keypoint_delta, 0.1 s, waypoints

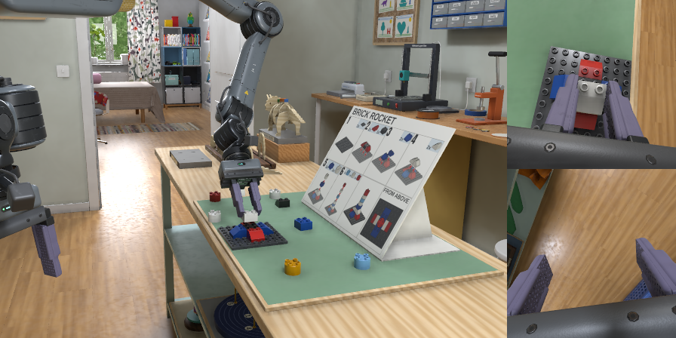R -306 302 614, 12 99 2, -54 8 -84, 94. L -9 364 1119, 22 70 -68, -95 0 -31, 30. Base. Camera 1235, 0 23 97, 100 0 0

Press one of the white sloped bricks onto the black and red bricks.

R500499500 L501502501529501509471501490 B500500500
